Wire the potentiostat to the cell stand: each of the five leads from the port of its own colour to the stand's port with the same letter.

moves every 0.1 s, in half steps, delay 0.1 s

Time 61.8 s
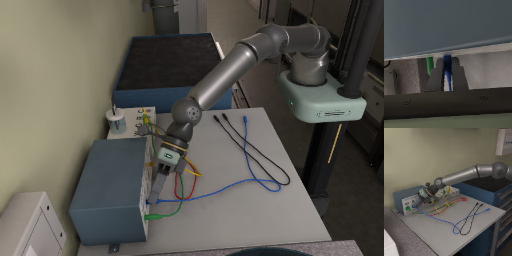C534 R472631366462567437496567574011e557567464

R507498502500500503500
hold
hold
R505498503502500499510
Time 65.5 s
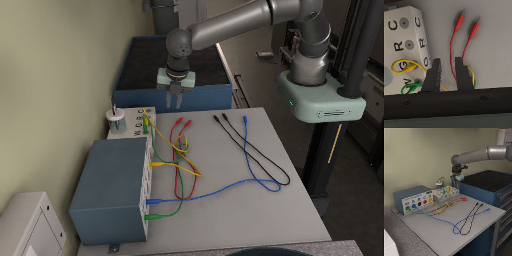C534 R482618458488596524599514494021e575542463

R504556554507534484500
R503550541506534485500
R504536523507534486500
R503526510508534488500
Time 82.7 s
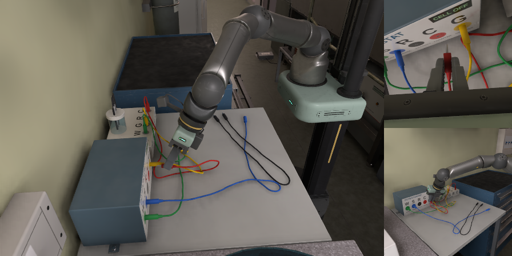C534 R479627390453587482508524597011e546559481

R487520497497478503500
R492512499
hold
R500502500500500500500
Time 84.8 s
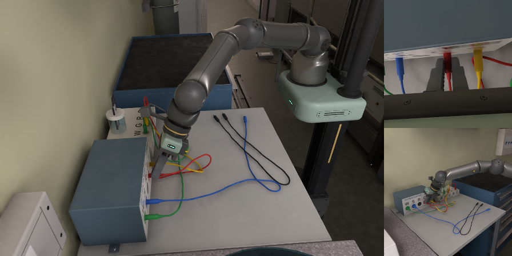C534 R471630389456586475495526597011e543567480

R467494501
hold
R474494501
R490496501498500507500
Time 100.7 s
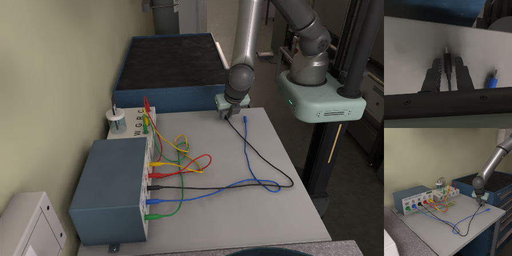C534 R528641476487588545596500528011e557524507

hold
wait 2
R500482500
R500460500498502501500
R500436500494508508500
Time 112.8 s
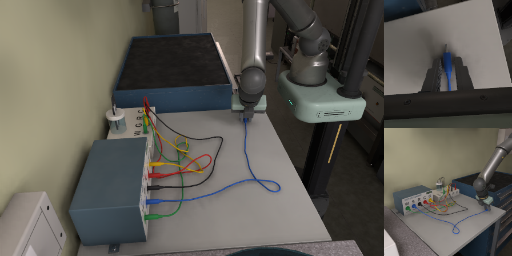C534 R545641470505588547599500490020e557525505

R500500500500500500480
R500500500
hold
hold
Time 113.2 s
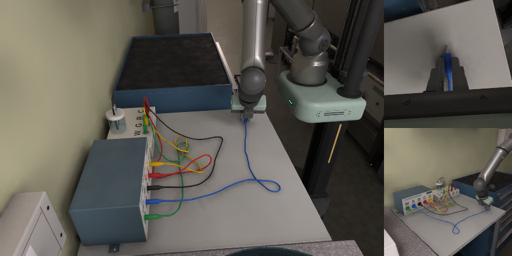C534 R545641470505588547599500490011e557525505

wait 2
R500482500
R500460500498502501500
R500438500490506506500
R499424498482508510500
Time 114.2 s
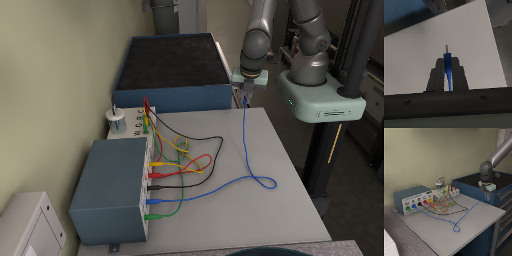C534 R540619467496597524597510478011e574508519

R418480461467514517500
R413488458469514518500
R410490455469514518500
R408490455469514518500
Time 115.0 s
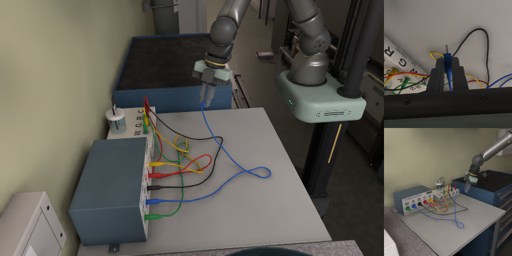C534 R502613449471594480586516451011e566513523

R407490458469514518500
R409490456469514518500
R410490455467512520500e475522474
R409492456467514520500
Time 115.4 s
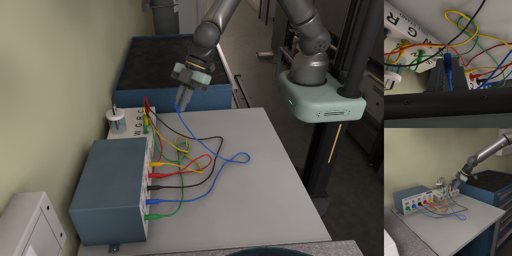C534 R482611439457582462578513439011e560518520

R412496456469514518500
R416506458469514518500
R431522464469514518500
R452536470469514518500
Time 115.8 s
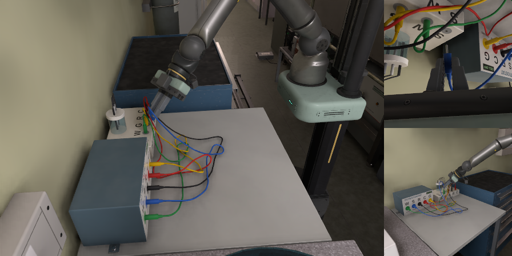C534 R464612430442565450570507429011e556524508

R471540480469512518500e523530390
R485538489473512517500
R493530498483510511500
R499518498494504505500
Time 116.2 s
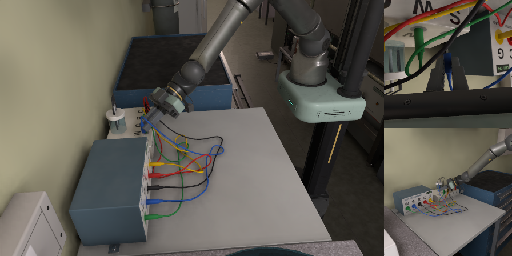C534 R459620427432547444563500422011e559531490

R500510500
R500504500500500500500
R500502500
hold
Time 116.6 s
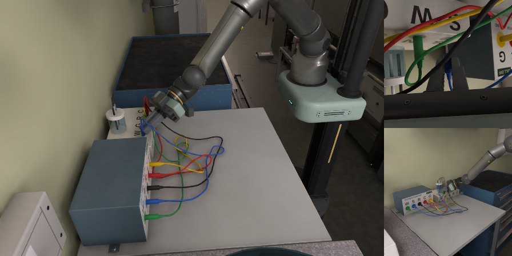C534 R459621427431546444563500422011e559531489

hold
hold
R502504499
R503510497498500501500
R502514499
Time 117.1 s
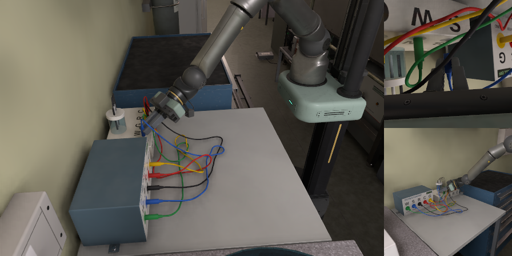C534 R460622427431546444563500422011e559532488

R500514500
R500514500
R503514500502500499500
R503512500
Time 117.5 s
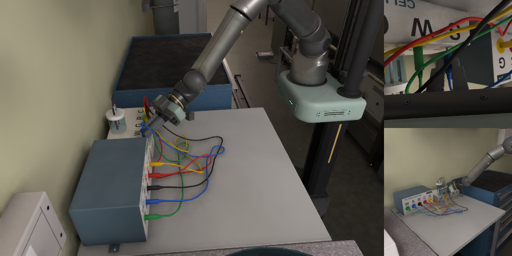C534 R460625427431545444563500422011e558534487

R500508500
hold
hold
R501514502502500496500
R501522502503500495500
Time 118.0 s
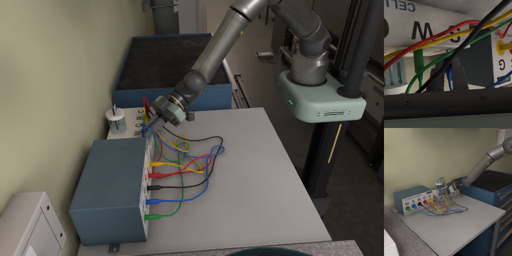C534 R460625427431546444563500422011e558534487

R504528502
R504532502
R504528502505500496500
R504532502
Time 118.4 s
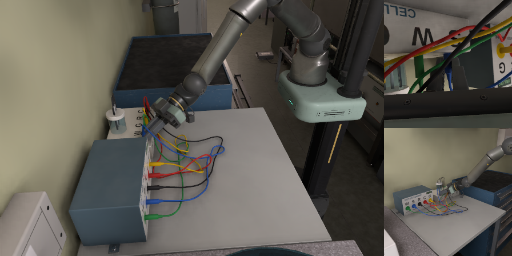C534 R460626427431545444563500422011e558535486

hold
R503530503
R501516502503500495500
R500502500
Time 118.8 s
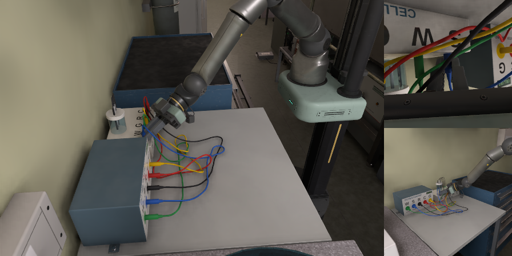C534 R460626427431545444563500422011e558535486

R500498500502500496500
hold
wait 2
R500498500500500500510
hold
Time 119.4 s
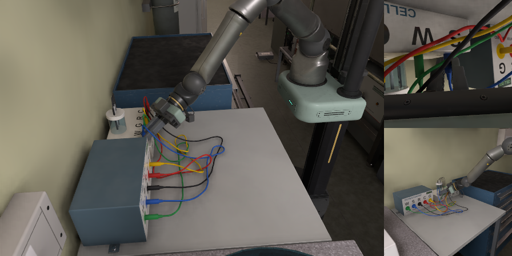C534 R460626427431547444563500422011e558534487

hold
hold
hold
hold
R511490507
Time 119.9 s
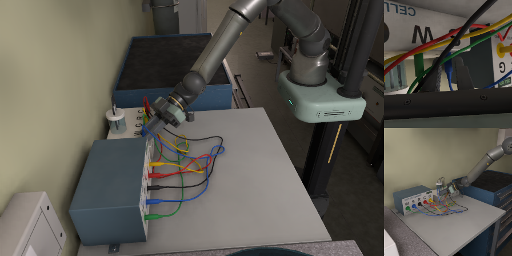C534 R460626427431547444563500422021e558534487

R521476516500500500503
R532460526
R538452533500500500507
R542446541
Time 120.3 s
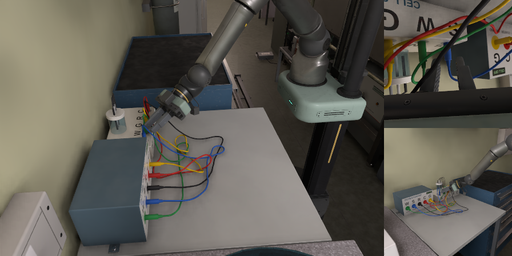C534 R466618432431547444563500422031e564526491

R541446546500500500506
R541448552
R542450556500500500504
R542450556
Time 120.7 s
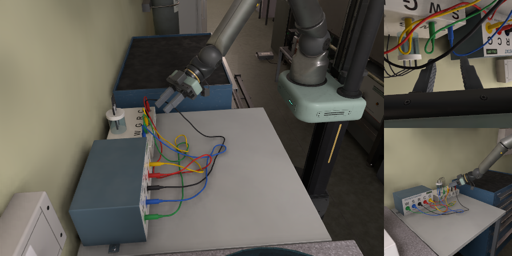C534 R475607444431546444563500422041e573514501

R540452555
R536456553
R533460546
R524472532
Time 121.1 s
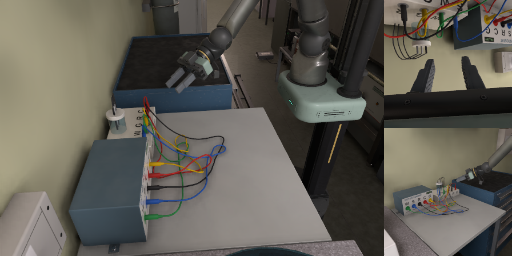C534 R484596456431546444563500422041e584505511

R514484520
R505494509
hold
hold
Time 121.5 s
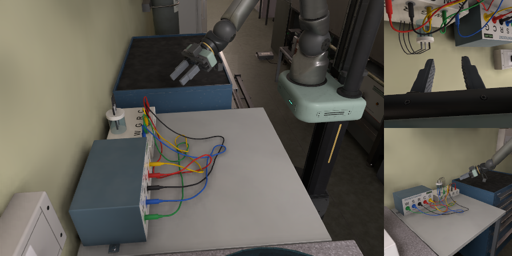C534 R486594458431546444563500422041e586504514

hold
hold
hold
hold
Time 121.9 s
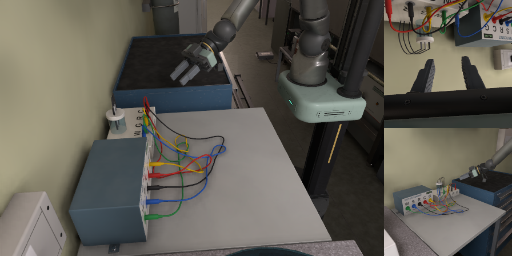C534 R486595458431546444563500422041e586504514

hold
hold
hold
hold
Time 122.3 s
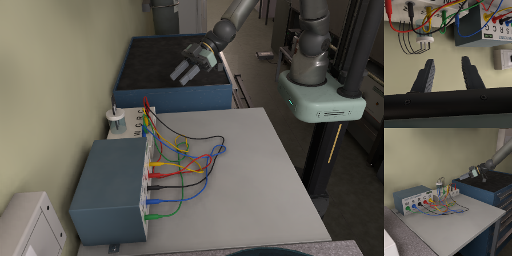C534 R485595458431546444563500422041e586504514

done
